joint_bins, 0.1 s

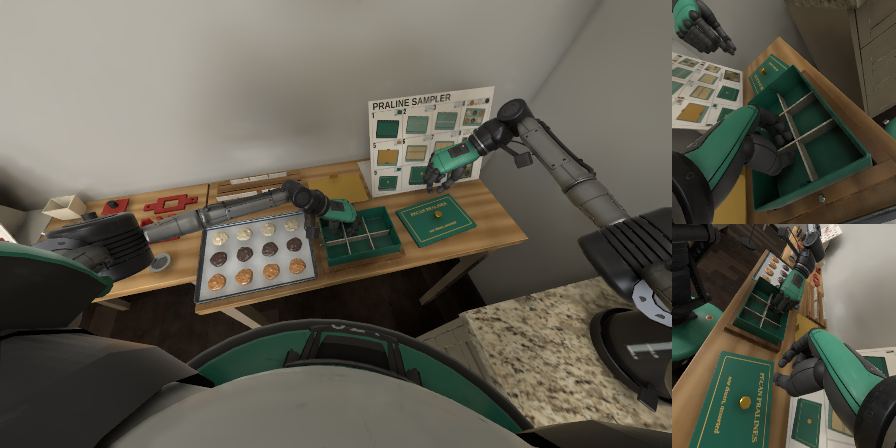R joints 58 30 -49 52 91 -89 -88, 534 -204 148, -1 0 -100, -18 98 0, 2, tips 15 34 124, 16 59 125, 6 43 74, -10 40 66, -22 39 60. L joints 42 38 -71 90 74 -40 -31, 431 32 35, 2 -7 -100, -35 94 -7, 15, tips 15 -32 124, 24 -62 125, 6 -62 125, -10 -41 65, -21 -39 59. Torso joints 422. Base. Head 8 56. Camera 73 10 610, 55 8 -83, 14 -99 0

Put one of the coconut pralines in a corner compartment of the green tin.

128 128 128 128 128 128 128 6 128 128 128 128 128 128 128 128 128 128 128 128 128 128 128 129 129 128 130 128 127 130 41 128 128 128 128 128 128 128 128 128 128 128 128 128 128 128 128 128 128 128 128 128
